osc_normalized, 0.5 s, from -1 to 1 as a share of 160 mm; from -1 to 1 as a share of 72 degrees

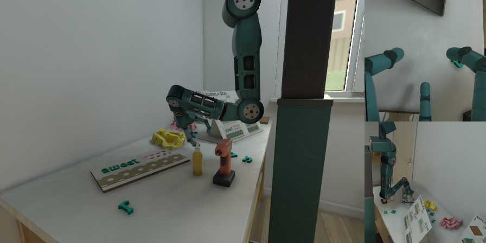R 260 -29 70, -31 -52 -79, -92 37 11, 75, tips 0 -46 152, 40 23 152, -40 23 152. Base. Camera -142 619 287, 60 -78 -19, -80 -61 -3

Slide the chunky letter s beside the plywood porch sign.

[0.559, -0.320, 0.322, 0.040, -0.408, -0.033, -0.02, 0.000, 0.000, 0.000, 0.000, 0.000, 0.000, 0.000, 0.000, 0.000, 0.000, 0.000, 0.000]
